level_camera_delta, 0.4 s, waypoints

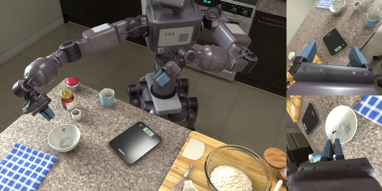R -412 977 868, 61 72 -32, -78 51 -36, 9. L 86 852 985, -73 55 -41, -7 54 84, 94. Camera 2044, 1 70 72, 100 -1 0

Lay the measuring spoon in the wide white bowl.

R511526488464465511491 L500500500
